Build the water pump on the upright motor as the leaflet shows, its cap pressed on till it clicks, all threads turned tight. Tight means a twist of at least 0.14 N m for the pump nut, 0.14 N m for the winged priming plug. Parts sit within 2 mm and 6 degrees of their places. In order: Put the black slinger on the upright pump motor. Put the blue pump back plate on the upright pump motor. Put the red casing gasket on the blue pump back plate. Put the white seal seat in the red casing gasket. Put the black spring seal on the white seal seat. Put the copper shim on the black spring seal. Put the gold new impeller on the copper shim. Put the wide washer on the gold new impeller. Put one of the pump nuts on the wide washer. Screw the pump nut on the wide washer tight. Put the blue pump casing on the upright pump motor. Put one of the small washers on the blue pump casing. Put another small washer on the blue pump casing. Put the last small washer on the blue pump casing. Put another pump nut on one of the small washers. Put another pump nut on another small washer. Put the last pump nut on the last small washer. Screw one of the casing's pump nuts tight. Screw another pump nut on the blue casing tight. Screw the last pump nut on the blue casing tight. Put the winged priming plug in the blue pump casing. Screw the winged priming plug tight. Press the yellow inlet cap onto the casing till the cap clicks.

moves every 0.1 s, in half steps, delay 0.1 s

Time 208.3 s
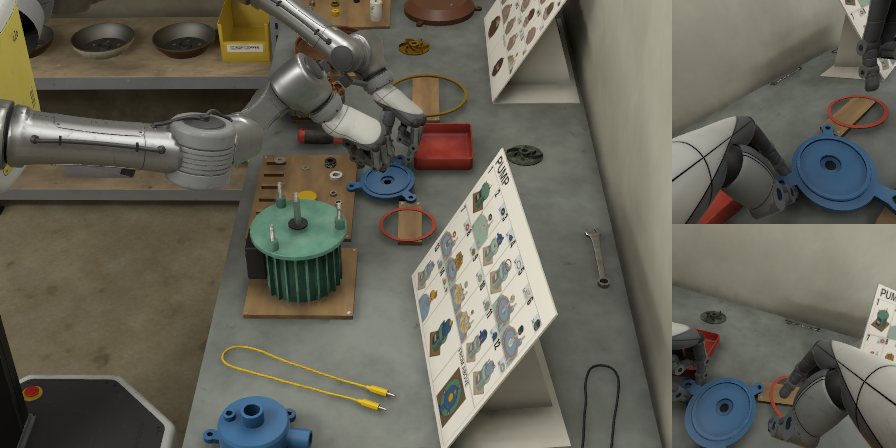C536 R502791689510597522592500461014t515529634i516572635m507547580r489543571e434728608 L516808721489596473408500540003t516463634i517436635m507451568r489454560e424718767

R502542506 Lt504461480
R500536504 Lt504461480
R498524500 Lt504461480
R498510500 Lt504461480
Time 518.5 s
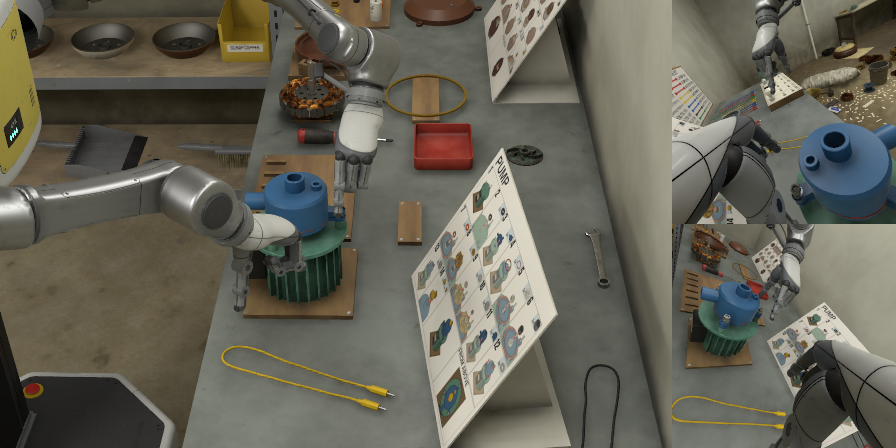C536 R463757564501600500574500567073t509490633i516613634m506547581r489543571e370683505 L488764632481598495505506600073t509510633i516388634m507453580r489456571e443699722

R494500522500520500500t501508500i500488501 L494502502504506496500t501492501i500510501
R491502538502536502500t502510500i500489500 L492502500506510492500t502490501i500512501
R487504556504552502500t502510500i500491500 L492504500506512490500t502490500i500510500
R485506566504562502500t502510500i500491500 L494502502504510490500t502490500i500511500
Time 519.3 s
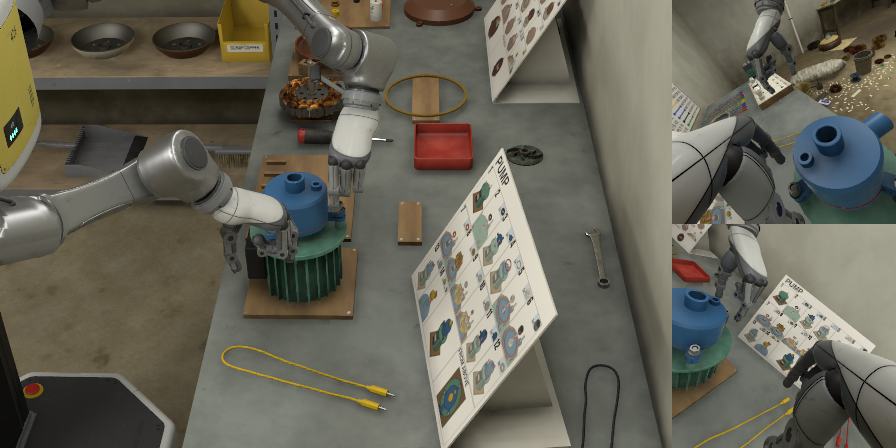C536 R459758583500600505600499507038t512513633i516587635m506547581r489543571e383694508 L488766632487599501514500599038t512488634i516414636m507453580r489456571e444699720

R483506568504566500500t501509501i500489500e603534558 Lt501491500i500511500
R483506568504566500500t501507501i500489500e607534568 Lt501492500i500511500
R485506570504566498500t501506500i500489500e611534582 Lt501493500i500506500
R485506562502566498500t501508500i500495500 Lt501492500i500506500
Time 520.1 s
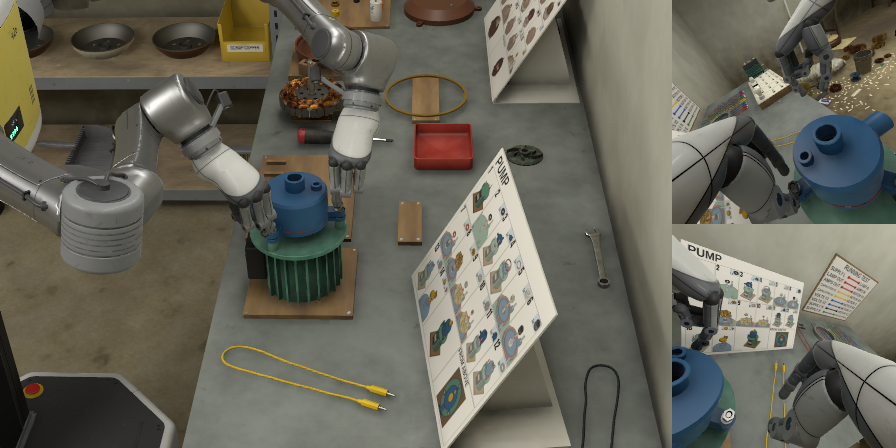C536 R455761608511599508567499426008t516532633i517565634m507547579r489543571e418702536 L488766632488599502514500599011t515471634i517434635m507453580r489456571e444698720

R511514548t500504500i500498500m500500501r500500499e539478557 Lt500497501r500500501
R519518548t502519495i503482494m500500497r500500497e533500553 Lt501496500
R519516538500500500500t500499501i500501501m500499500r500500499e523514540 Lt500496499i500504499m500500499r500500499
R512510526t499499501i499502501r500500501e514510524 Lt500499500i500500499m501500500
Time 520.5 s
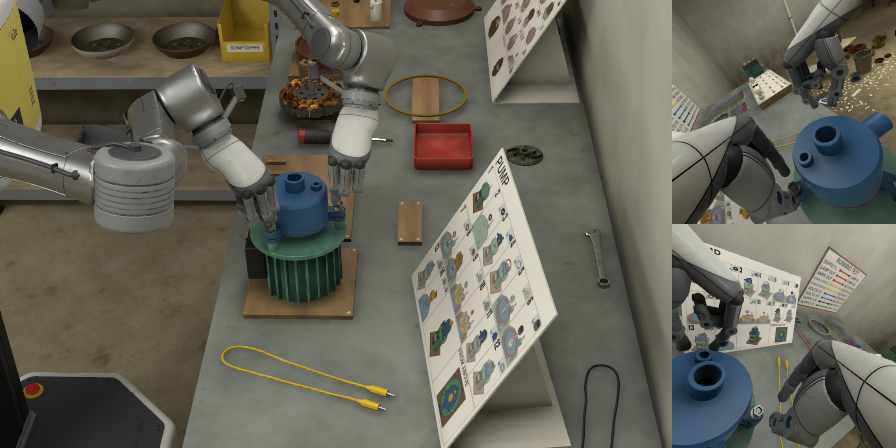C536 R458765617510599507565499424000t517541632i518557632m507547578r489543570e425701547 L488766633488599501514500599008t516467634i517433636m506453580r489456572e444698720

R504502512t498492503i498511503m500500502 Li500499500
Lm500500501
hold
Rt500499500
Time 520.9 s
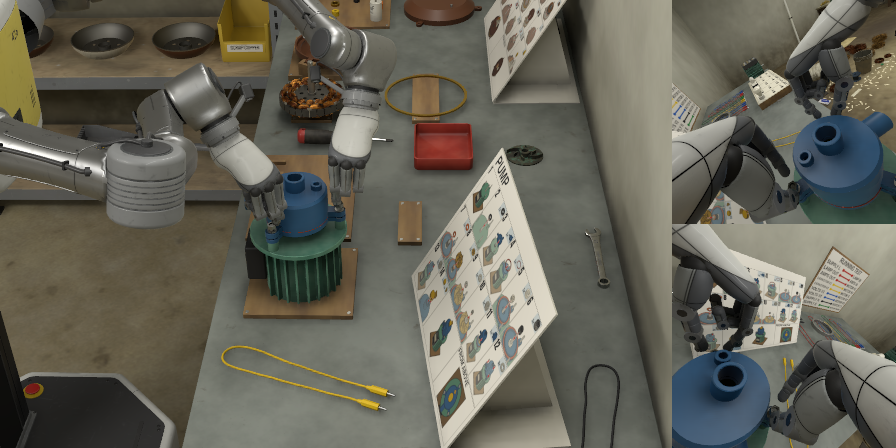C536 R459765619510599507565499424008t516533635i517568635m507547581r489543571e426701548 L488766633488599502514500599009t516468634i517432636m507453580r489456571e444698720

hold
hold
hold
R498508500t500499500i500501500 L498506502i500499500
R500516500500498500500t500501500i500499500 L498514500500498500500t500498500i500501500
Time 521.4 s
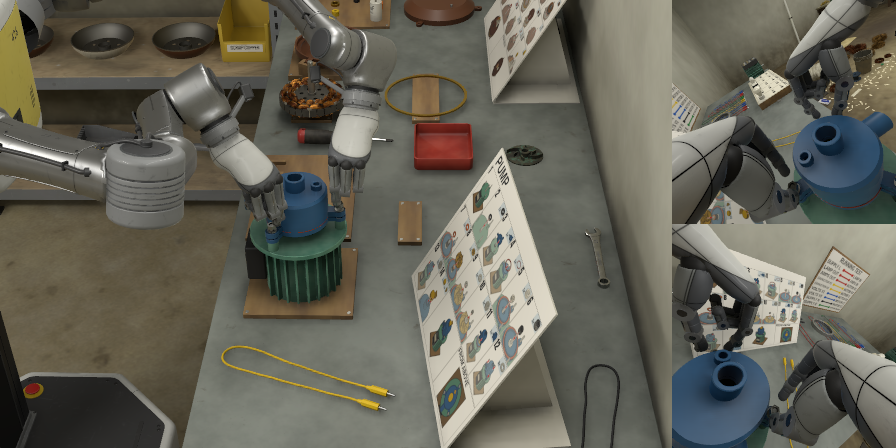C536 R459767618510599508565499424009t516533634i517568635m507547581r489543571e426701548 L488767633488599501514500599009t516467634i517432636m507453581r489456571e444698720

R500520500500496502500 L498518500500496500500
R498516500t501502500 L498516500500496500500i500502500
R498508500t501504500i500497500 L498510502t500498500i500502500
R498502502t500505499i500496499m500500499 Lt501491498i501509498m500500499
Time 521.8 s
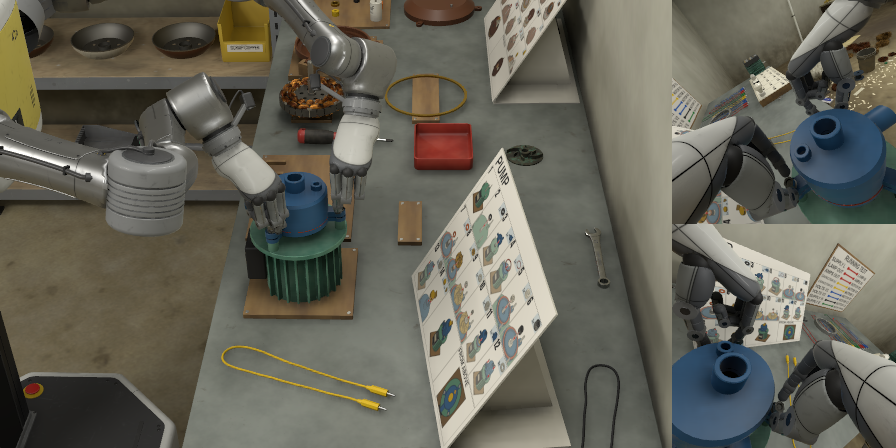C536 R459770618509599508567500425006t516535634i517566635m507547581r489543571e426703548 L488770632487599501512500599006t516465634i517434636m507453581r489456571e444700720

Rt501516495i502485495m500500497r500500498 Lt500499500i500502500
Rt502525490i504477490m500500496r500500497 Lt500497499i500503499
Rt502521492i504481492r500500497 Lt500491497i501509497m500500498r500500498
R498498500500502500500t502521492i504480492m500500497r500500497 L496496500500504500500t501484494i502516494m500500496r500500497
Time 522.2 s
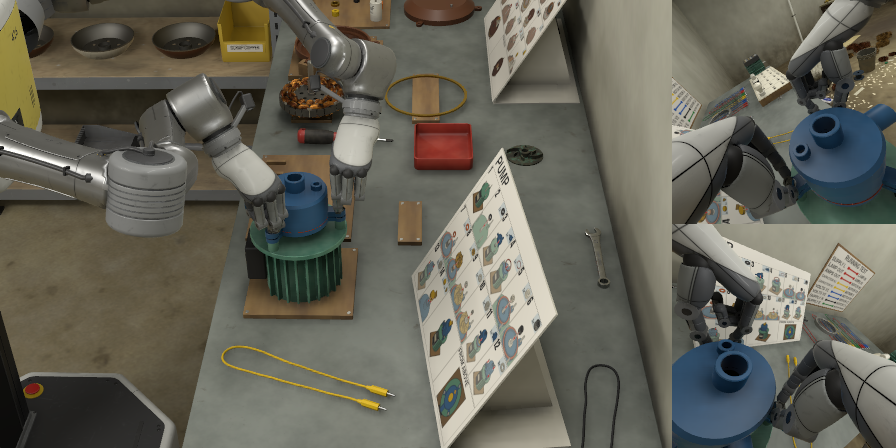C536 R459770618509599508567500425000t517539633i517562634m507547577r489544568e426704548 L488770633488599501512500599001t516462634i517437635m507453579r489456570e444700720

R498496502500516500500t502521492m500500497r500500497 L496496500500528500500t501485495r500500497
R498496502500534500500t502520492i502482492m500500497r500500497e516490530 L498498500500554500500t501485495i503515494m500500497r500500497
R498498502500542500500t502519493i500483493m500500497r500501497e521464544 L498498498500568500500t501485495m500500497r500500497
R498496504500540498500t501514495i500487495r500500498e519452544 L496496498500566500500t501489496i502511496
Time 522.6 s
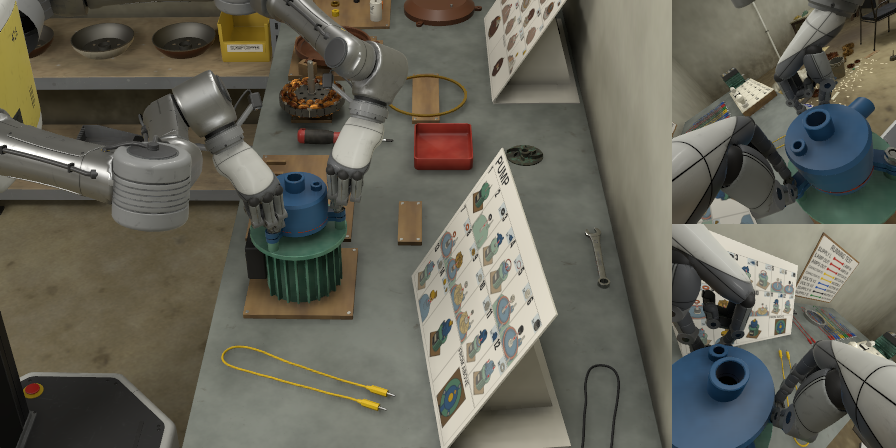C536 R459770618510599506551500414000t517539634i520562634m507547573r489544565e428701553 L488770632489599505543501590000t517462634i518438635m507452575r489456566e444705709

R500496502500524500500t500505499i500496499m500500501r500500501 L496496500500542500500t500496499i500503499m500500501r500500501
R498496502500500500500t500500499i502500500 L496496502502508500500t500501500i499499500r500500502
R500496500500458500500t500499500i501500500e488484474 L498496504502460498500e505484554
R500500500500422500500i501501500 L498498504502420498500i500499500
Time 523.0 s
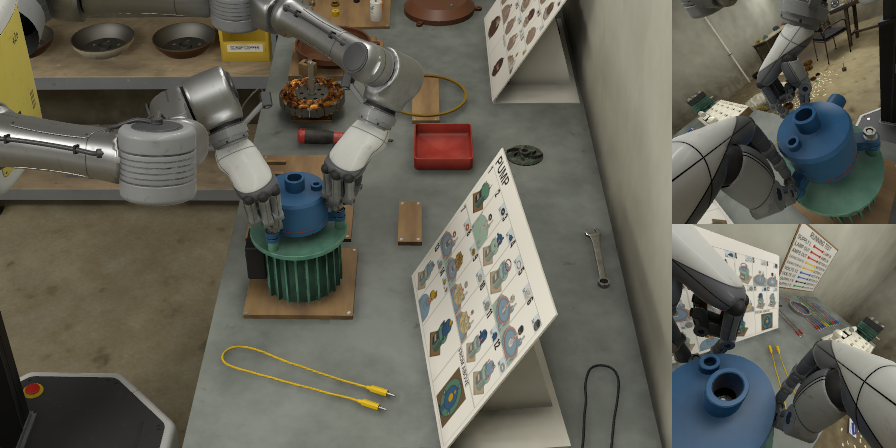C536 R460770618510599507552500415003t516536634i520563635m507547574r489544566e429696554 L488770632489599506548500588003t516464634i517436635m507452576r489456567e444705706

R500498500500402500500t500500499 L496496508500400500500t500500499i500499500e498456618
R498500498500400500500t500501500 L496498506498398500500e490438596
R498496496500412498500t500501500 L496498504496412498500i500501500e487416556
R498498496502424498500t500502500i500499500 L496498502496426498500t500499500
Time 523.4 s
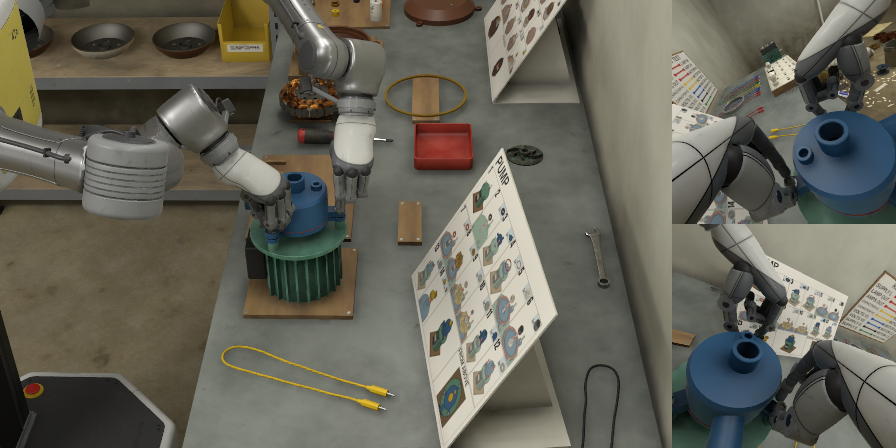C536 R460770619503599510596500472004t516536634i520564635m507547574r489544566e419693538 L488770633488599498475499597004t516464633i517435635m507452576r489456567e442691725

R500498498504434500500t500499500i497501500m500500506r500500506 L496498502498434500500t499503501i499500500m500501504r500500504
R500498498502458500500t500502500i497500500e471494468 L494498502498460500500t500499500i500503499
R500498498502488498500t501513496i499489496m500500502r500500502 L494498502498490498500t501484495i503517494m500500501r500500501
R498498502502526500500t502524491i503478491m500500496r500500497 L498500504500524498500t503470488i505529487m500500496r500500497
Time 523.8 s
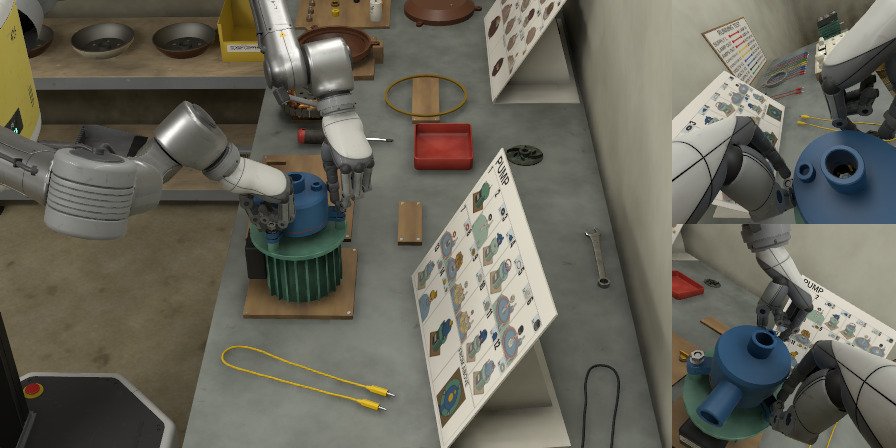C536 R460770618501599512600500496002t516537634i517563635m507547579r489544571e413692531 L487770632489599495454500589002t516464633i517438634m507453579r489456571e440676722

R498498504502554500500t503526489i504476489m500500496e533510537 L502498504500552500500t504468486i506529485
R498498506500570500500t502524490i504478490m500500497r500500497 L500498504498570502500t503470487i504527486m500500497r500500497
R496498506498584500500t502524491i503479491m500500497r500500497e557510579 L498498502498584500500t503473489i504525488m500500497r500500497e517606464
R496498506498596500500t502522492i500481492m500500497r500500497 L500498500500596500500t502476490i504523489m500500497r500500497
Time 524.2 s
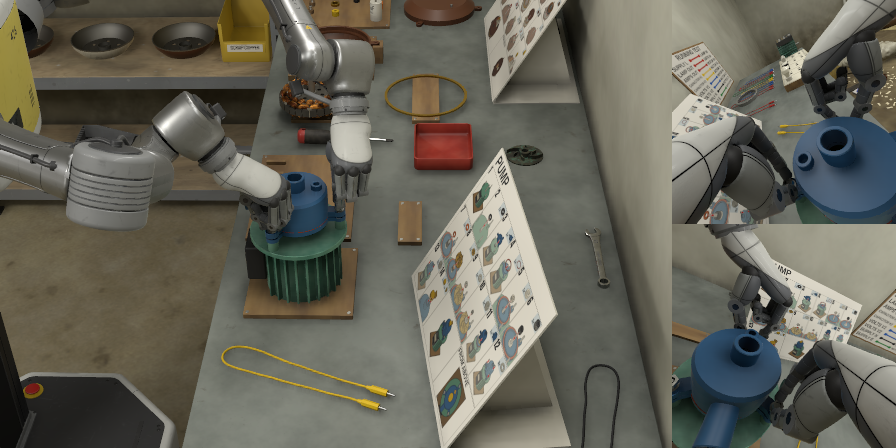C536 R459770618506599511587501450000t517538633i522561634m507547574r489544566e421694541 L488770632488599500499500600000t517462633i518439634m507453574r489456566e443697724

R498498508498600500500t502521492i498483492m500500497r500501497e556514595 L500498498500602502500t502480492i503520491m500500497r500500497
R498498508498596500500t501515495i500487495r500500498e545502591 L500498498500596502500t501486495i502514495
R498498506498560500500t501505498i503495498m500500501r500500501e527494562 L498498500500560500500t500495499i500505499m500500501r500500501
R500498504498514500500t500499500i503500500 L498498502502514500500t500501500i500501500
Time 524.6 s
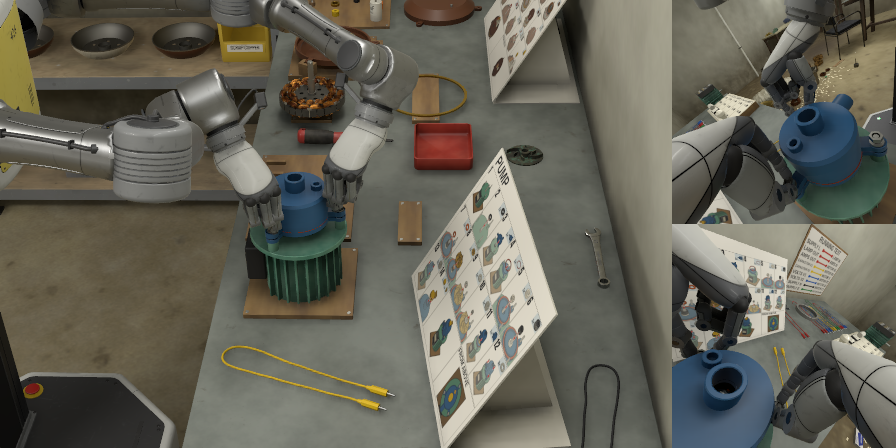C536 R459770618511599506542501409001t517538633i519563635m507547572r489544564e430695556 L488770632490599506557501582001t516462633i517438635m507453573r490456565e444706702

R502498502498460500500 L498498504502462500500i500500499e505490544
R502498500498420500500t500499500i501500500 L500498504502422500500t500501500i500500499
R498498500498402500500i501500500e455488417 L498498506500402500500t500501500i500500499e498456620
R498496498500400500500 L496496506498398498500
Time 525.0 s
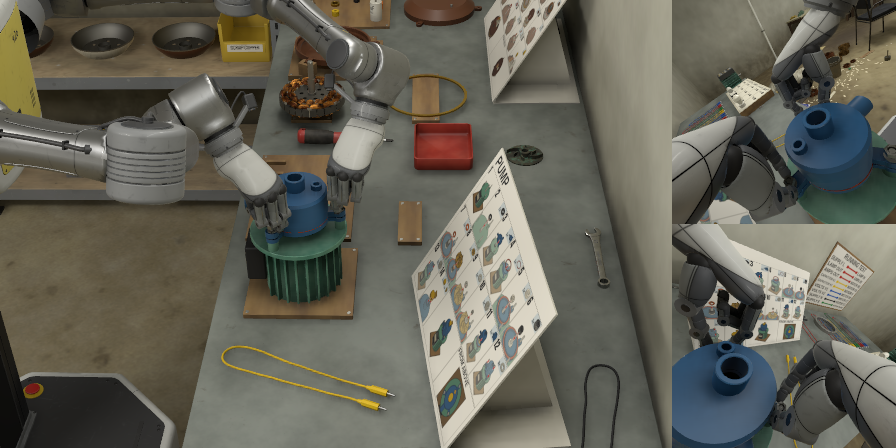C536 R460770619506599509584500445004t516535634i521563635m507547573r489544565e425693547 L488770633488599502506499600004t516464633i517435635m507453574r489456565e444701718

R498498498502410500500i501500500e447488421 L494496506498410498500e485416560
R498498496502424498500i501499500 L494496502496426498500i500502500
R500498498502434498500t500499500i498502500m500500507r500499506 L496498502496436498500t500501501i499498501m500500507r500500506e484390476
R498498498502460500500t500503500i496500500 L496498504498460500500t499502501
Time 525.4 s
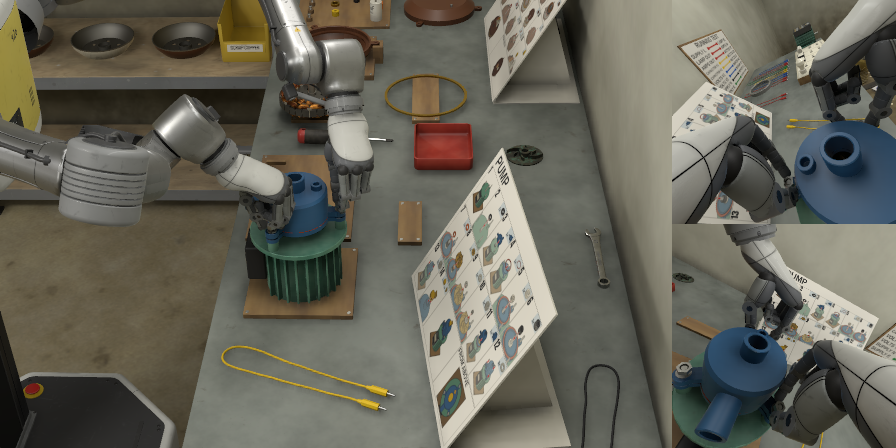C536 R460770618501599511600500490004t516535634i521563635m507547575r489544566e414691533 L488770633489599496459500591005t516465634i517435635m507453575r490457567e441680724

R498498500502490500500t501515496i498488496m500500503r500500503 L496496504498490500500t501492498i501507498m500500504r500500504
R498498504502526500500t503527489i502476489m500500497r500501497 L498500502500524500500t502479493i503520492m500500497r500499498
R498500506502554500500t503528487i505472486r500500497e535506541 L500500502500552500500t500501500i500500501m499500500r500500501
R498500506500568500500t502520492i502481492m500500497r500500497 L500498502498570500500t500494498i500504499r499500500
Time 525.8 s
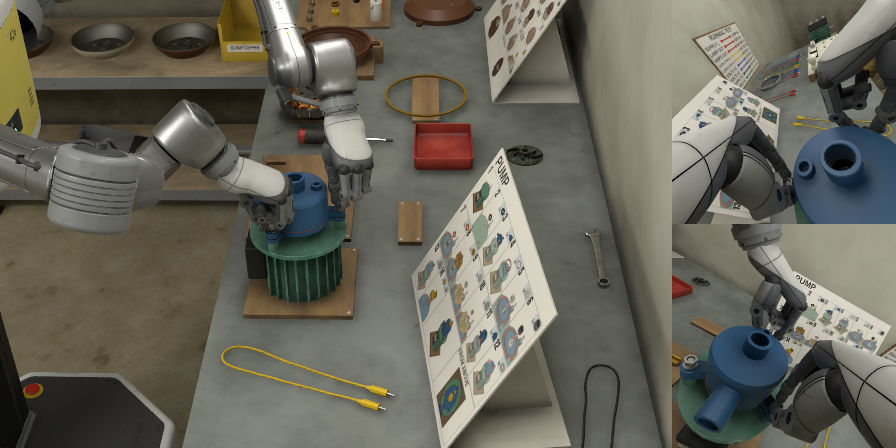C536 R460770618503599512596500471000t517538633i519561634m507547576r489543567e416691535 L488770632488599498476499597002t516464634i517437635m507453578r489456570e442687726

R496498506498582500500t501520492m500500497r500500497 L498496500498584500500t501483495i502514495m500500499r500500498e517602458
R496498506498590500500t502522491i503481491m500500497 L496498498500590500500t502475490i504523489m500500496
R498498506498560500500t502522492i502481492m500500497r500501497 L496498498500562502500t502479492i504521490r500500497
R498498504498524500500t502520493i502483493m500500497r500501497 L494498500t501481493i500520491m500500497r500500497
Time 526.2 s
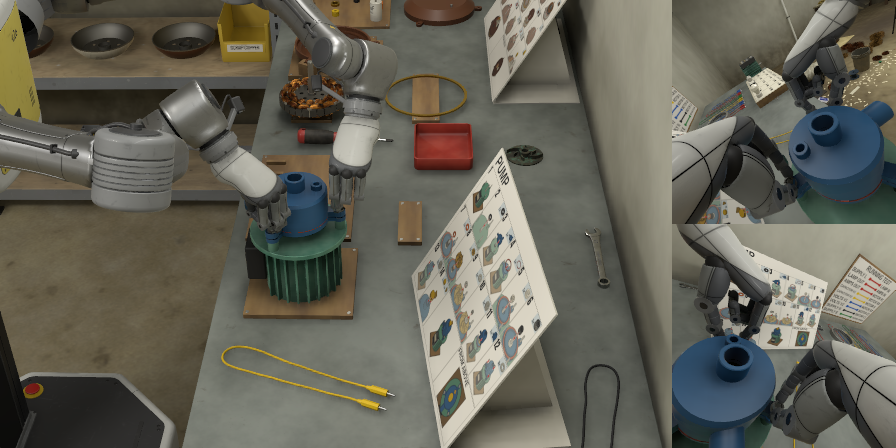C536 R459770618508599510572501431000t517538633i518561634m507547573r489544564e425694548 L488770632489599503524500597000t517461633i525439635m507453576r489456568e444703717

Rt502519493m500500497r500501497 Lt502483494i496518492m500500497r500500497
Rt502518493i503485494m500500497 L496496502500500500500t502481493i502517493m500500497r500499497
Rt501517494i501485494m500501497r500501498 Lt502483494i503516494m500500497r500499497
R500498504498506500500t501515494i500486494 L498498502500508500500t502485495i501515495m500500497r500499497
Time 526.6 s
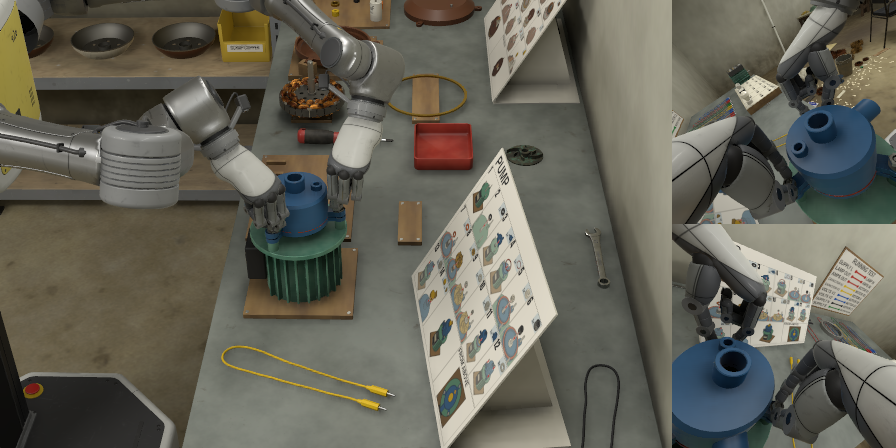C536 R459770618508599509570500429000t517538633i518562634m507548568r489545561e426694549 L488770632488599503526500596000t517462633i518438635m507453572r489455563e444703716

R500498504500542500500t501516494r500502499e519504536 L498498500500542498500t502485495i502514495m500500497r500499497
R500498506500572500500t501512496i502489496r500501500 L498498500500570500500t501489497i501510496e496522378
R498498506498554500500t500504499i501497499r500500501 L496498500500554502500t501497499i501504498m500500501r500500501
R500498504498514500500t500500501i501500500 L496498500502514500500t500501500i501500500m500500502
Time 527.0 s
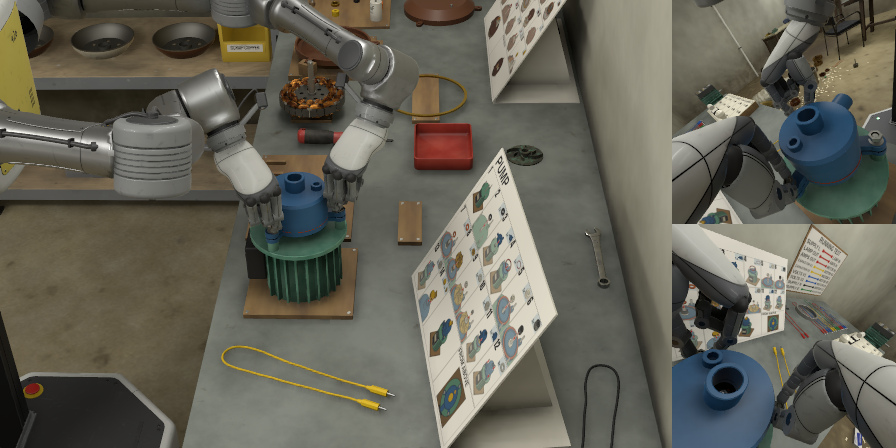C536 R459770618511599505542500409002t516537633i518563634m507548568r489546561e430694557 L488770632489599506557501582001t516462634i517437635m507453570r489455562e444706701

R500498502500462500500t500499500i500501500r500499500 L498498502502462498500
R500498500500422500500 L498496504502420498500t500501500i500499500e504478608
R498498500500402498500t500500499i500501500 L496496506500400500500
R498498498500398498500t500501500i500499500e445488411 L496496506498400500500e490436598
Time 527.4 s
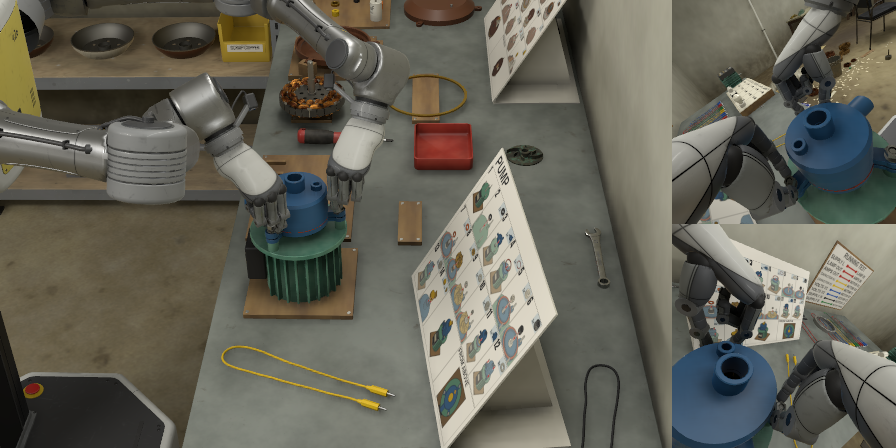C536 R460770619507599509578500437004t516536634i518564635m507548568r489546561e425693546 L488770632488599504514498599004t516464634i518435635m507453572r489455563e444701719

R498498496500410498500t500501500 L496496504496412498500
R498496496502424500500 L496498504496424498500e486404518
R500498498502434500500t500502499 L496500502498434498500
R500498498502458500500t500502499 L496496502498458500500
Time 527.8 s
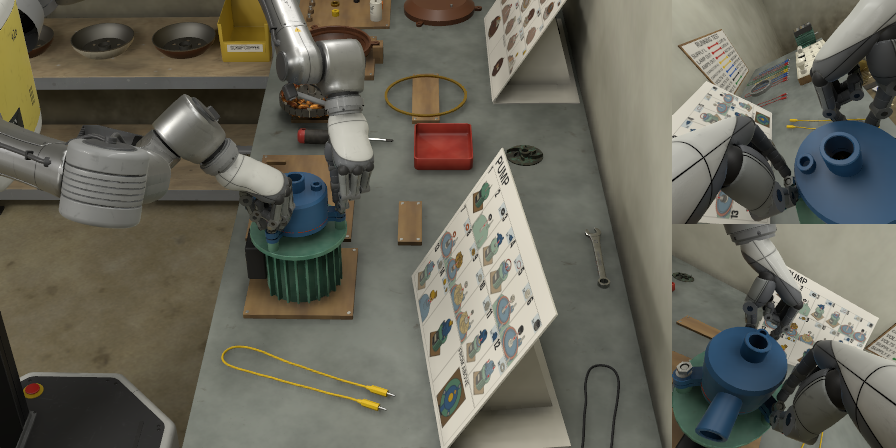C536 R460770618501599511600500494004t516536634i518564635m507548568r489546561e414691533 L488770633489599495455499589004t516464634i518436635m507453572r489455563e441680724

L494496502
R500498502502496500500t500502499
hold
hold
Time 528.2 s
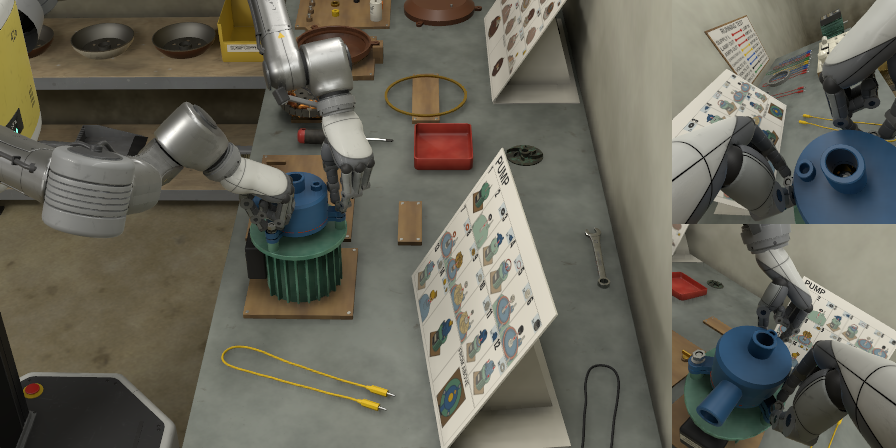C536 R460770618500599512600500498004t516536633i518563635m507548568r489546561e413691531 L488770633489599494452500588004t516464634i518435635m507453572r489455563e440676722

R496500502500502498500 L496498500500502498500
R496500502500504498500t500498501i499501501m500499512r500498511 Lt500500501i499498501m500500509r500502509
R498498504500504500500t500503500i500497499r500498510 L496498502500502500500t500497499i499502499
Rt501517495i502483493m500500507r500499506 Lt502485495i502515495m500500504r500501504
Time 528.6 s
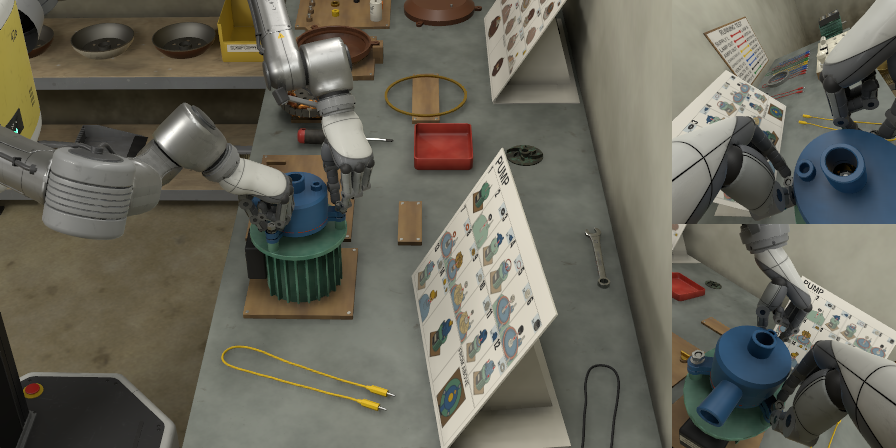C536 R460770618501599512600500496004t516536634i517564635m507547577r489543569e413691531 L488770633489599495453500588004t516464634i517435635m507453579r489457570e440676722

Rt503531487i505470485m500500497r500501497 Lt503474490i505526489m500500497r500500497
R498498502500504500500t503530487m500500496r500500497 L496498500500504498500t503474490i505525489r500500497
R496498502500528500500t503528488i505474488m500500497r500500497e520500524 L498498498500528498500t502475490m500500497r500500497
R496498502500552500500t503527489i504476489m500500497r500500497 L498498500500552500500t502476491i504522491m500500497r500500497
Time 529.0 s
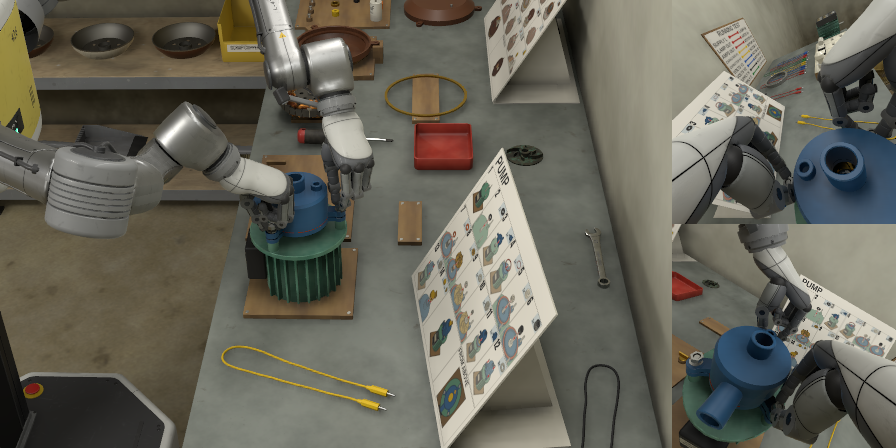C536 R460770618502599512599500488000t517538633i518561634m507547575r489544567e415691533 L488770632490599496460499592000t516462634i517439634m507453576r489457567e441681724

R496498504500568500500t502524490i503477489m500500497 L498498502498568502500t502477491i503518492m500500497
R496498504500582500500t502521492i504480492m500500497r500501497e553510575 L498498500500582502500t502481493i503516494m500500497r500499497e515604458
R496498504498596500500t501517494i502484494m500500497r500501497 L496498498500596502500t501485495i501514495m500500497r500499497
R496498506498602500500t501515495i499486495m500500497e556512595 L496498496500602502500t501488496i502512496m500500497r500499497e506564374
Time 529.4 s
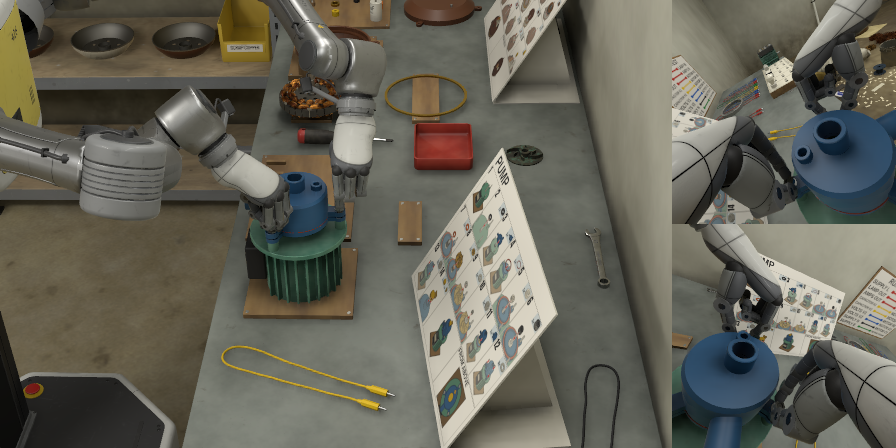C536 R459770618509599510570501429000t517538633i519561635m507547570r489545562e424694546 L488770632489599503526500597000t517461634i518437635m507453571r489456563e444702719

R496498506498596500500t501511497i500490496 L496500496500596502500t501491497i501508497
R496498504496558500500t500504499i502496499m500500501r500500501 L494498498500560502500t500497499i500503499m500500501r500500501
R498498504498514502500t500500499i503499500m500500502 L494498500500514500500t500501500i501500500m500500502
R500498504498462500500t500500499i502500500 L496498504502462500500i500499500e503486550
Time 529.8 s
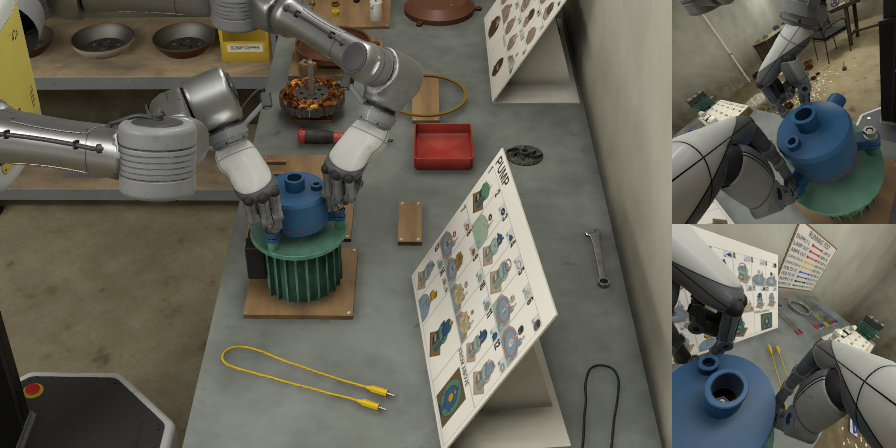C536 R460770619511599506546501411002t516537633i520563635m507547571r489545563e430696556 L488770632490599506553500584002t516463634i518437635m507453572r489456563e444707703

R500500502498420500500t500499500e471488442 L498498506502420500500i500499500
R498498500500400500500i501500499 L498498506500402500500t500500499i499499500
R498496498500400500500t500499500e447488413 L496496506498400498500
R498498496502412498500 L496496504498412498500
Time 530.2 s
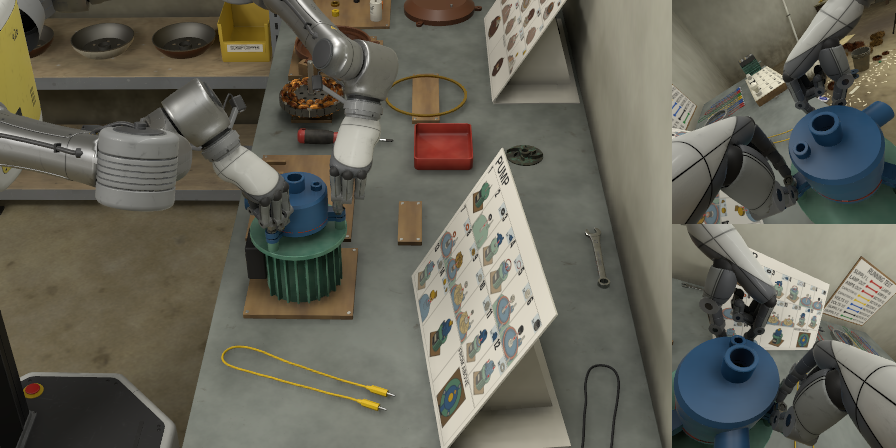C536 R460770619505599510588500453003t516535634i521563635m507547571r489545563e422693542 L488770633488599501497498600004t516464633i517434635m507453572r489455563e443696723

R498498496502426498500 L496496502496426498500
R500500498502436500500t499498501i498502501m499500509r500498508e455492447 L496498500496436498500t500503501i500499500m500500508r500501508e484396482
R500498498502458500500i496502501r500498509 L494498502498458500500t500494498i501509497m500500507
R498498500502486500500t501511497i498492497m500500506r500499506 L496496502498488500500t502480493i504521491m500500503r500500503
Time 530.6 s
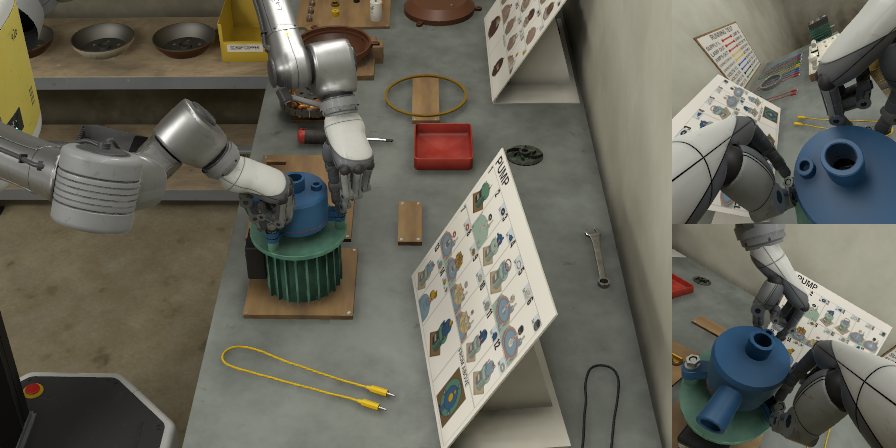C536 R460770618501599512600500496006t516533634i518565635m506547579r489543570e413691531 L488770632489599495453499588002t516464633i517438634m507453579r489457570e440677723

R498498502502522500500t503528490i502476489m500500498r500501498 L500498502500522498500t504468486i506531484m500500497r500500497
R498500506500550500500t504534485i505468484r500500497 L500500504500548500500t504467485i506530484r500500497
R496498506500566500500t503530487i503472486m500500497r500500497e545508555 L498498504500564500500t504467485m500500497r500500497
R496498506500580500500t503529487i499475487m500500497r500500497 L500498502498580500500t503468485i505528485m500500497r500500497
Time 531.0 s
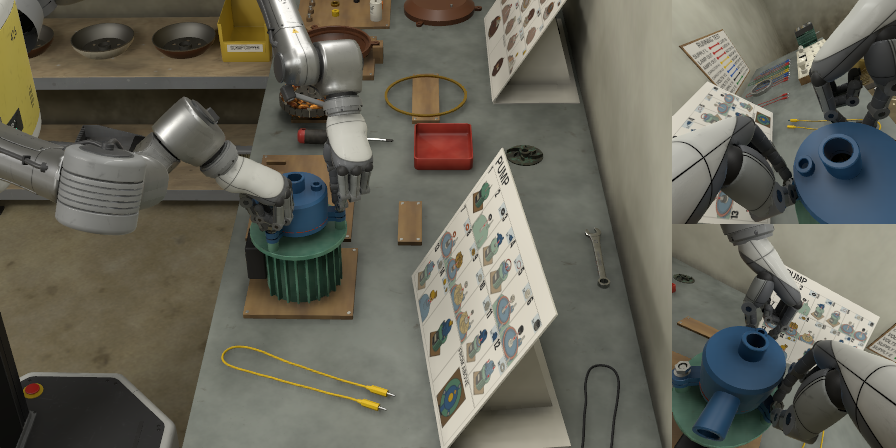C536 R460770618504599512594500467000t517538633i520561634m507547576r489543568e418693537 L488770632489599498480499598000t517462633i518439634m507453575r489456566e442692726

R496498506498592500500t503526489i502476489m500500497e557514585 L500498500500594500500t503471487i505527486m500500497
R496498506498600500500t503523491i503479491m500500497r500500497e556514593 L498498500500602502500t503474489i505524489m500500497r500499497e510566382
R496498506498600500500t502518493i502483493m500500498r500500498e547504591 L498498498500600502500t502480492i503520491
R498498506496568500500t501508498i499492497m501500500r500500499 L498498498500568502500t500491497i501509497m499500500r500500499
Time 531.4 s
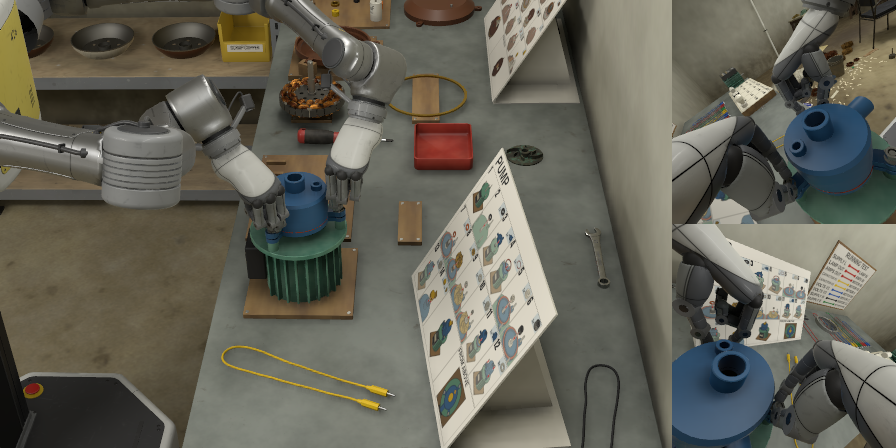C536 R459770618511599507546501411000t517538633i521561635m507547573r489544564e428695553 L488770632490599506553501585000t517462633i519439634m507453571r489455562e444705707

R500498506496524500500t500499500i498500500m500500502r500500502e515494534 L498498500502526502500t500501500i501500500m500500502r500501502
R500498504498472500500i499500500r500500502 L498498502502472500500
R500498500500428500500t500499500i500500499 L498498504502426498500i500500499
R500498500500404500500i499500499e457488421 L496498508500404500500t500500499i499500499e498464622
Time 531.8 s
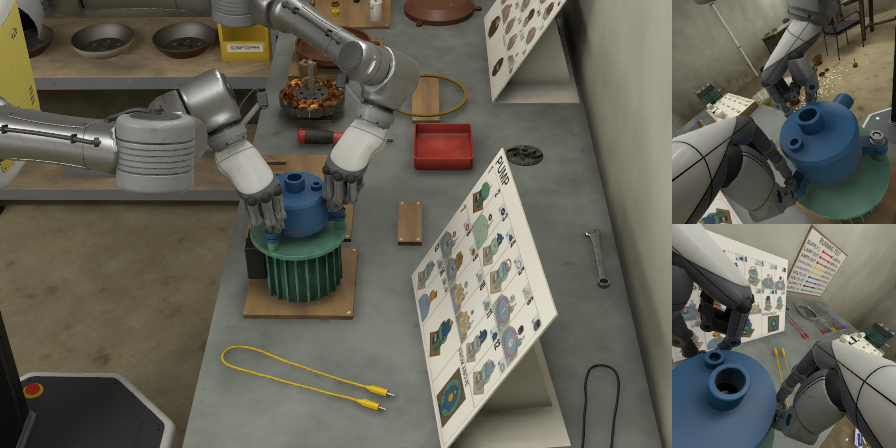C536 R460770619509599508562500422003t516536633i519563635m507547575r489544566e428693552 L488770632489599505536499593002t516463633i519436635m507453573r489456564e444704712

R498496500500398498500 L496496506498398500500t499502501i498497501m499500506r500500507e492436600
R498496498500410498500 L496496504498408498500t499501501i498499501
R498496496502424500500i500499500 L496496504498424498500t500494499i500506498m500500503r500500503
R500498496502432500500t500500499i499501500m500500503r500500503e453494441 L496498502498434498500t500502501i499500500m500500502r500500501e486398486
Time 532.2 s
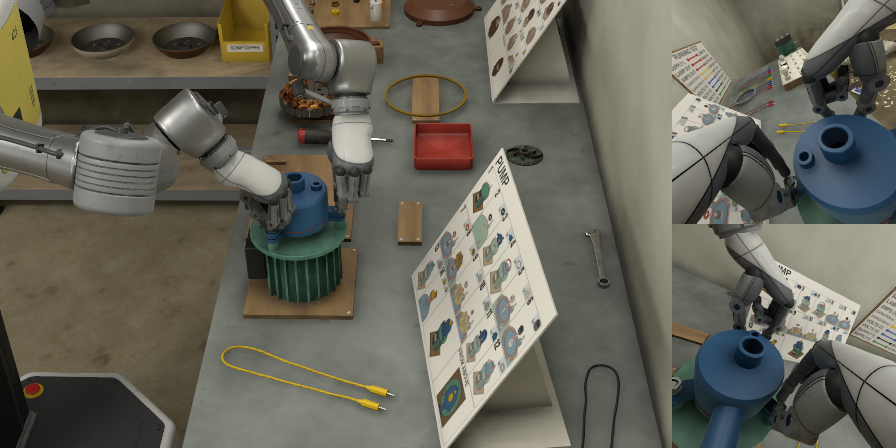C536 R460770619502599511598500481004t516536634i519564635m507547575r489544566e418690536 L488770633488599497466499594003t516463633i517436634m507453579r489457570e442688726

R500498498502452498500t500501500i498503500m500500506r500500506 L496498502496454500500t500502501
Rt501514496i500489496m500500503r500500503 Lt501489497i502510497m499500500r500499500
R498500502502514500500t503528489i504475489m500500498r500501498 L498500502500514498500t503474490i505524490m500500497r500500497
R498500504502546500500t504536483i507467483r500500497 L500498502502544498500t504468486i506530486r500500497
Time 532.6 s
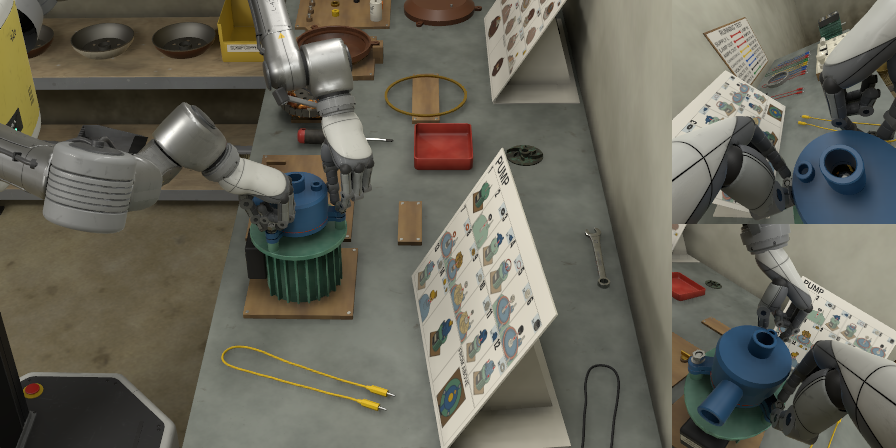C536 R460770618501599512600500492000t517539633i517562634m507547578r489544569e414690532 L488770632489599495457500590001t516463634i521439634m506453578r489456570e441680724

R498498504500564500500t504535483m500500497r500500497e541506549 L498498502500562500500t503474489i501522489m501500497r500500497
R498498504500576500500t504534483i506470484m500500497r500500497 L498496500498578500500t503473489i497523489m500500497r500500497e516606476
R496498504498590500500t504532484i506472486m500500497 L498496500500592500500t503475490i502522490m500500497r500500497
R496498504498574500500t503529486i505475488m500500497r500501497 L498498500498574502500t503478491i503520491m500500497r500500497
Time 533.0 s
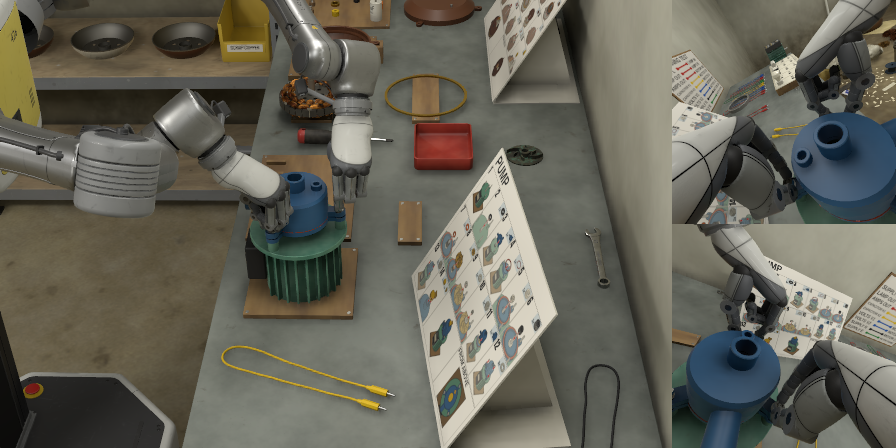C536 R459770618507599511581501442000t517539633i517561634m507547574r489544565e423692544 L488770632489599502510499600000t517461633i519438635m507453574r489456566e444700721

R498498504498538500500t502526489i504478490m500500497r500501497 L498498500498538502500t502481493i501517493m500500497r500499497
Rt502523490i504480491m500500497 Lt502485495i499514494m500500497r500499497
Rt502521492i503481492m500500497r500501498 Lt502490497i497510496m500500497r500499497
R500498504498500500500t502519493i501483493m500501497r500501498 Lt502488496m500500497r500499498
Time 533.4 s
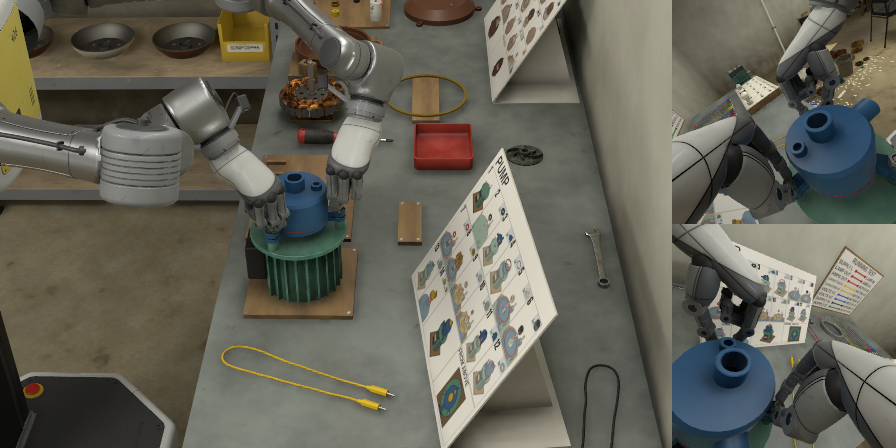C536 R459770618509599509571500429000t517539633i519562634m507547570r489545562e426693549 L487770632489599503526500597001t516463634i517439634m507453570r489455561e444704717

R500498504498526500500t501518493e514498526 L500498502502526500500t502491497i501507498m500499497r500499499
R498498504500566500500t502518494i502485494r500501499 L500498500502566500500t502493498i501505499r500499499
R498498504500566500500t501509497i500493497 L498498498500566500500t501497499i501504499m500499500
Rt500501500i499500500m500499501r500500501 Lt500501500i500502499m500501502r500501500
